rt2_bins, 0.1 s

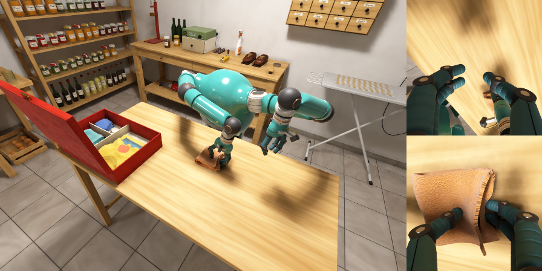R 445 175 22, -1 -21 -98, 0 98 -21, 35, tips 0 -27 145, 12 25 147, -12 25 146. L 438 394 194, -1 0 -100, 86 -50 -1, 28, tips 0 23 145, 12 -22 147, -12 -22 147. Base. Camera 1073 424 714, -69 -37 -63, -51 86 5

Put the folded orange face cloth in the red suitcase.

0 128 127 128 125 128 128 202 128 129 128 128 127 128 128 127 128 128 128 128 128 128 128 199 128 128 128 128 128 128 128 128 128 128 128 128
